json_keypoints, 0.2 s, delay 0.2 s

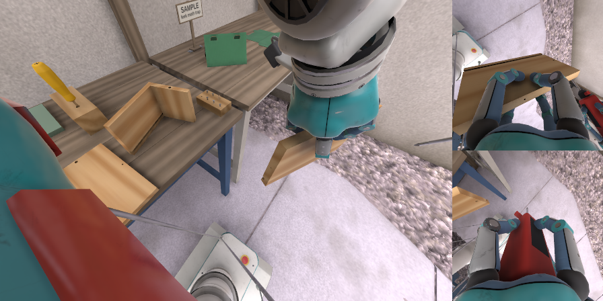R 458 -204 1112, 33 28 -90, -6 -95 -32, 34, tips 0 -25 122, 22 0 122, 0 23 122, -25 0 122. L 346 7 1049, 42 -27 -86, 89 33 33, 17, tips 0 14 122, 16 0 122, 0 -16 123, -16 0 122. Base. Head 35 55. Camera 134 41 1225, 47 33 -82, 57 -82 0
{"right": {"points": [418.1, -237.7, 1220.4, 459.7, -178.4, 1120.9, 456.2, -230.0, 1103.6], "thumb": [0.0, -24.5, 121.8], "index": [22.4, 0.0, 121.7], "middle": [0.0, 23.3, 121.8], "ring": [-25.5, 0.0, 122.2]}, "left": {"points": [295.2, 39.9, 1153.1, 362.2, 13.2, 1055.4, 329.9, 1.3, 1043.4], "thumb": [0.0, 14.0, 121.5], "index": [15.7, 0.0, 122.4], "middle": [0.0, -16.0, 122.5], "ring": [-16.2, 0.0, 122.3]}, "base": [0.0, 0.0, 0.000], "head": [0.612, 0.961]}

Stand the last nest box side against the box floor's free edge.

{"right": {"points": [418.3, -237.5, 1221.4, 459.3, -185.3, 1119.5, 456.7, -222.6, 1106.9], "thumb": [0.0, 14.5, 91.8], "index": [-23.6, 1.0, 73.7], "middle": [-2.0, -24.6, 71.8], "ring": [24.5, 1.0, 70.2]}, "left": {"points": [295.4, 40.2, 1153.4, 355.6, 11.0, 1053.2, 336.8, 4.0, 1046.2], "thumb": [1.0, -15.1, 99.5], "index": [-30.3, -3.0, 63.4], "middle": [1.0, 29.0, 61.6], "ring": [27.8, -3.0, 64.3]}, "base": [25.6, -9.0, 0.269]}
